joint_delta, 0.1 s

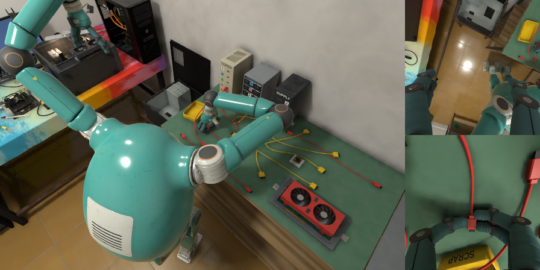R joints 109 60 -79 124 85 -76 -60, 422 -77 800, 6 11 -99, -86 51 0, 9, tips 0 -15 129, 12 10 129, -12 12 131. L joints 47 146 5 83 -35 115 -77, 329 389 1221, 0 0 -100, 0 -100 0, 126, tips 0 75 145, 12 -74 147, -12 -74 147. Torso joints 362. Base. Camera -271 -395 1722, 55 28 -79, 41 -91 -4

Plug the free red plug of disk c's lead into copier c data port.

R515505513501523488497491t500510494i500493496m500491495 L501500500500500500500500 B500500500
